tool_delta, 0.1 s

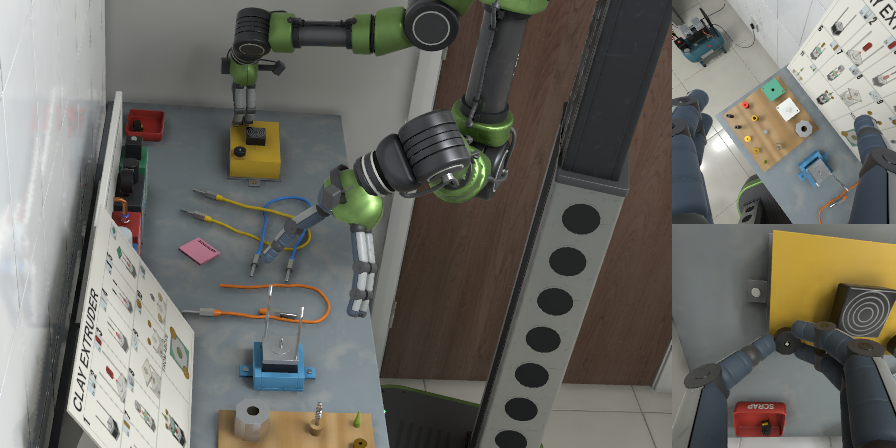R -59 1216 1947, 1 100 -5, 25 -5 -97, 14, tips 0 -15 144, 12 15 145, -12 16 146. L 78 916 1087, -34 83 -44, -79 0 61, 126, tips 0 75 145, 12 -74 147, -12 -74 147. Base. Camera 1281, 7 60 80, 99 -12 0

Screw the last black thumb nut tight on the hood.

R501500499502497576486t500531482i500478490m500474488 L500499500 B500500500
